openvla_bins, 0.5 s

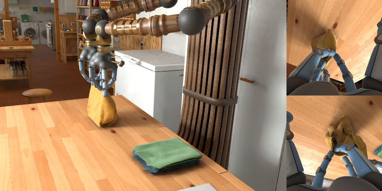R -271 -82 1547, 1 98 20, 20 20 -96, 182, tips 0 -142 158, 9 0 175, 0 60 179, -10 0 175. L -198 -37 1406, -7 93 35, 20 36 -91, 191, tips 0 151 152, 9 0 175, 0 -60 179, -9 0 175. Base. Camera 1440, 3 -96 -28

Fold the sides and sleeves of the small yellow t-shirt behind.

125 130 127 128 128 128 238 128 128 128 128 128 128 128 128 128 128 128 128 125 130 127 128 128 128 249 128 128 128 128 128 128 128 128 128 128 128 128 181 123 128
